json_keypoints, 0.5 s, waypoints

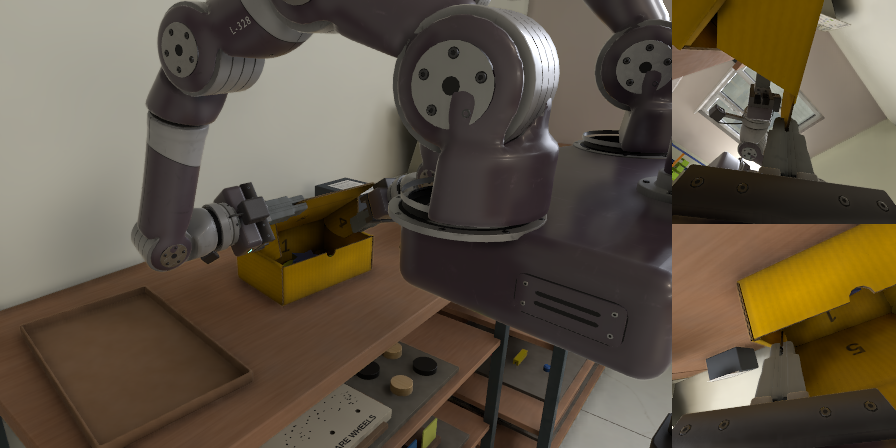R 472 -105 99, 82 -1 -57, 13 98 16, 2. L 451 65 177, -3 -100 1, 60 -1 80, 3. Base. Camera -161 549 428, 69 -64 -34, -68 -73 0
{"right": {"points": [373.9, -103.5, 168.2, 470.8, -115.4, 97.6, 473.5, -94.1, 101.2]}, "left": {"points": [454.7, 184.8, 175.9, 457.8, 64.8, 186.0, 444.2, 65.0, 167.9]}, "base": [0.0, 0.0, 0.000]}

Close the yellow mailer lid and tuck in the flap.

{"right": {"points": [373.5, -103.8, 167.6, 470.0, -122.7, 96.3, 474.6, -86.8, 102.5]}, "left": {"points": [454.7, 184.8, 176.7, 456.9, 64.6, 184.9, 444.8, 65.0, 168.9]}}
